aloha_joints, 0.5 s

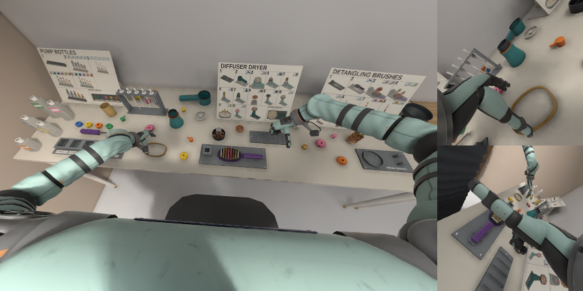R joints 56 60 -74 83 133 -58 -58, 458 -221 142, 0 0 -100, 3 100 0, 0, tips 104 16 35, 16 28 63, 4 29 62. L joints 9 59 -33 99 45 -49 52, 425 372 64, -1 0 -100, -100 2 1, 81, tips 13 10 103, 18 -89 104, 3 -90 105. Torso joints 360. Base. Camera 75 5 694, 50 3 -87, 7 -100 0
[0.154, 1.036, -0.570, 1.721, 0.779, -0.856, 0.908, 1.00, 0.013, 0.010, 0.103, 0.018, -0.089, 0.104, 0.003, -0.090, 0.105, 0.977, 1.040, -1.295, 1.454, 2.329, -1.015, -1.007, 0.00, 0.104, 0.016, 0.035, 0.016, 0.028, 0.063, 0.004, 0.029, 0.062, 0.360, 0.000, 0.000, 0.000]

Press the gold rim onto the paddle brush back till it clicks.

[0.158, 1.006, -0.610, 1.652, 0.753, -0.761, 0.824, 1.00, 0.013, 0.010, 0.103, 0.018, -0.089, 0.104, 0.003, -0.089, 0.105, 0.977, 1.039, -1.295, 1.453, 2.329, -1.015, -1.007, 0.01, 0.104, 0.016, 0.035, 0.016, 0.028, 0.063, 0.004, 0.029, 0.062, 0.360, 0.000, 0.000, 0.000]
